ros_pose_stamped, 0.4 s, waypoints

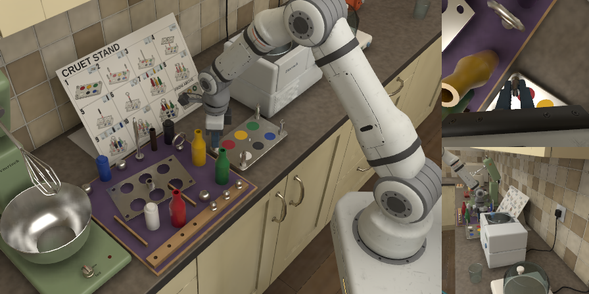R 465 -345 48, -1 0 -100, -3 -100 0, 13. Base. Camera 449 650 1011, 0 -71 -70, -100 -1 1
pose: {position: {x: 0.4651, y: -0.3451, z: 0.0478}, orientation: {x: 1.000, y: -0.017, z: -0.003, w: 0.000}}
gripper: {position: 0.0129}
base: {forward: 0.0000, left: 0.0000, turn_left: 0.000}

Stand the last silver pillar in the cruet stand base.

pose: {position: {x: 0.4650, y: -0.3450, z: 0.0471}, orientation: {x: 1.000, y: -0.017, z: -0.003, w: -0.005}}
gripper: {position: 0.0250}
base: {forward: 0.0005, left: 0.0000, turn_left: 0.000}
